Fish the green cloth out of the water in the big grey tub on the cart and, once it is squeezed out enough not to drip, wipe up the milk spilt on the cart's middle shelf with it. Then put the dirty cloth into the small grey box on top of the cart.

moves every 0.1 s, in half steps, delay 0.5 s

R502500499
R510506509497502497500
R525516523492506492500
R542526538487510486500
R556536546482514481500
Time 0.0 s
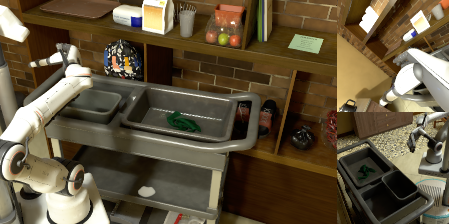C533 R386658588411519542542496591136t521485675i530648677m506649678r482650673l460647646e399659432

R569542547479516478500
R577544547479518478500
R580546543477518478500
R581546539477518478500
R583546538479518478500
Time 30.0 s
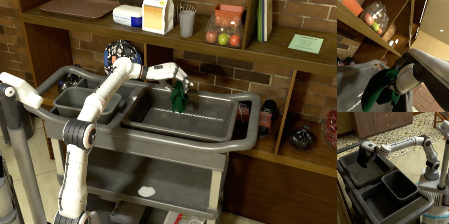C533 R524716627561579506579439507018t520541676i530580680m504580681r482573674l460626655e427703518

hold
hold
hold
hold
hold
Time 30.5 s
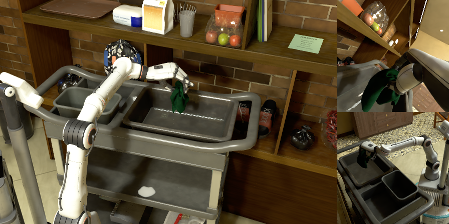C533 R524716627561579506579439507018t520541676i530580680m504580681r482573674l460626655e427703518

hold
hold
hold
hold
hold
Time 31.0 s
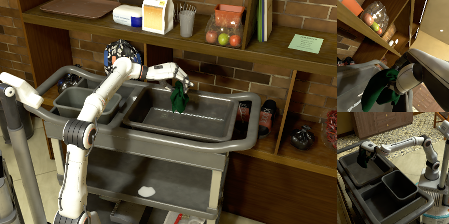C533 R524716627561579506579439507018t520541676i530580680m504580681r482573674l460626655e427703518

hold
hold
hold
hold
hold
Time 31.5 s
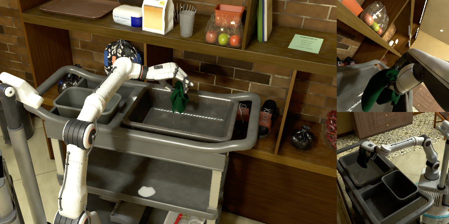C533 R524716627561579506579439507018t520541676i530580680m504580681r482573674l460626655e427703518

hold
hold
hold
hold
hold
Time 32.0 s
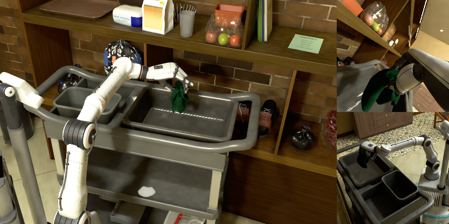C533 R524716627561579506579439507018t520541676i530580680m504580681r482573674l460626655e427703518

hold
hold
hold
hold
hold
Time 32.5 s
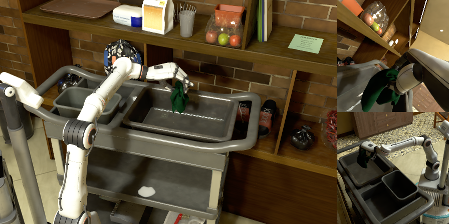C533 R524716627561579506579439507018t520541676i530580680m504580681r482573674l460626655e427703518

hold
hold
hold
hold
hold
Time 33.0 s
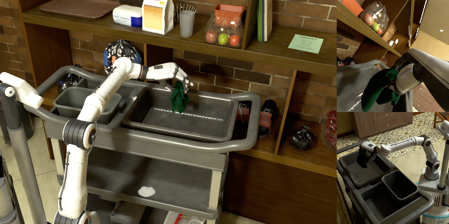C533 R524716627561579506579439507018t520541676i530580680m504580681r482573674l460626655e427703518

hold
hold
hold
hold
hold
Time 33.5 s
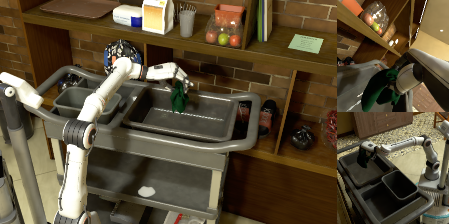C533 R524716627561579506579439507018t520541676i530580680m504580681r482573674l460626655e427703518

hold
hold
hold
hold
hold
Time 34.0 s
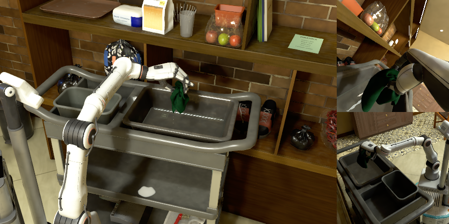C533 R524716627561579506579439507018t520541676i530580680m504580681r482573674l460626655e427703518

hold
hold
hold
hold
hold
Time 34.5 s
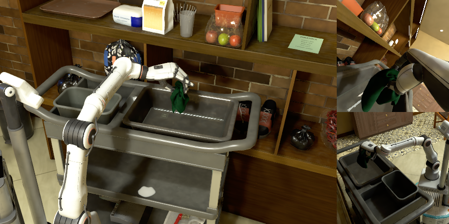C533 R524716627561579506579439507018t520541676i530580680m504580681r482573674l460626655e427703518

hold
hold
hold
hold
hold
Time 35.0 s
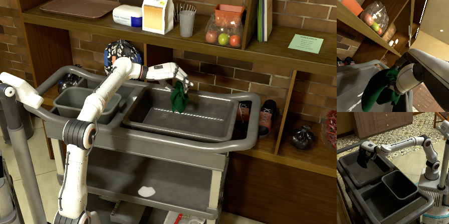C533 R524716627561579506579439507018t520541676i530580680m504580681r482573674l460626655e427703518

hold
hold
hold
hold
hold
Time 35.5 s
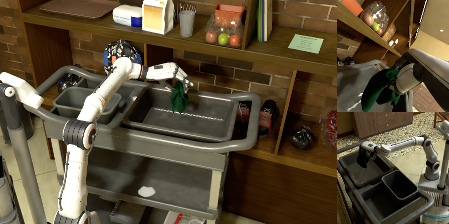C533 R524716627561579506579439507018t520541676i530580680m504580681r482573674l460626655e427703518

hold
hold
hold
hold
hold
